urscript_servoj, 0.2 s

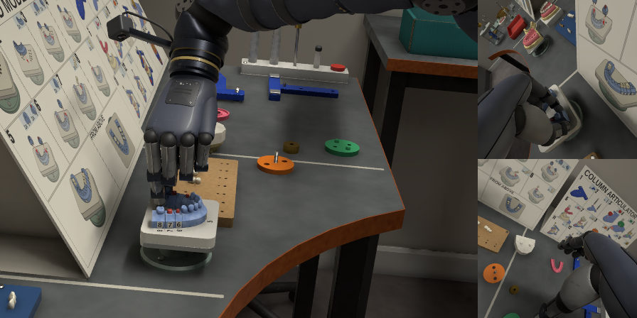R joints 119 11 -79 103 -95 101 -89, 439 49 241, 0 0 -100, 100 0 0, 96, tips 15 -12 123, 21 106 124, 4 106 125, -13 107 122, -28 104 102. L joints -53 141 39 89 89 -91 127, 560 401 68, -2 3 -100, 0 -100 -3, 6, tips 16 -32 125, 16 -60 126, 6 -45 64, -10 -42 57, -22 -41 52. Torso joints 569. Camera 361 1225 472, 13 -91 -39, -98 -17 9
servoj([2.0809, 0.1995, -1.3842, 1.8020, -1.6655, 1.7555, -1.5605]) # right
rq_move(0) # right
set_thumb([0.015, -0.012, 0.123]) # right
set_index([0.021, 0.106, 0.124]) # right
set_middle([0.004, 0.106, 0.125]) # right
set_ring([-0.013, 0.107, 0.122]) # right
set_little([-0.028, 0.104, 0.102]) # right
servoj([-0.9204, 2.4559, 0.6751, 1.5544, 1.5471, -1.5879, 2.2122]) # left
rq_move(240) # left
set_thumb([0.016, -0.032, 0.125]) # left
set_index([0.016, -0.060, 0.126]) # left
set_middle([0.006, -0.045, 0.064]) # left
set_ring([-0.010, -0.042, 0.057]) # left
set_little([-0.022, -0.041, 0.052]) # left
set_torso([0.569])

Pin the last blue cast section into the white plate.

servoj([-0.9210, 2.4557, 0.6750, 1.5536, 1.5468, -1.5871, 2.2119]) # left
rq_move(246) # left
set_thumb([0.016, -0.031, 0.125]) # left
set_index([0.016, -0.059, 0.126]) # left
set_ring([-0.010, -0.041, 0.058]) # left
set_little([-0.021, -0.040, 0.053]) # left
